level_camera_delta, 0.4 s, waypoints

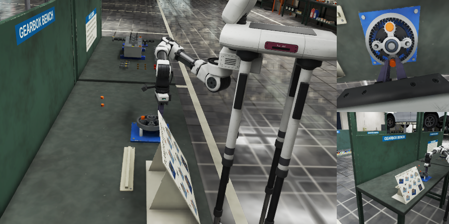R 9 677 1483, 0 100 0, -20 0 98, 16. Base. Camera 786, 3 41 91, 100 -7 0

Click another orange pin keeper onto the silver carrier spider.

R499508501500500500492
